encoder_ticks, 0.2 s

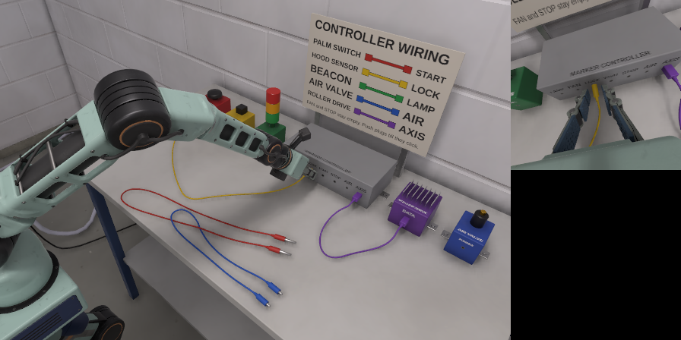R joints 43 49 30 92 -30 3 -1, 733 -200 55, 71 1 -71, 1 -100 0, 29. Torso joints 330. Base. Camera 21 -629 755, 57 50 -65, 66 -75 0
2535,2610,2395,3092,1709,2078,2033,29,330,0,0,2048

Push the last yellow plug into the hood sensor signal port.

2546,2594,2402,3108,1710,2079,2033,29,330,0,0,2048
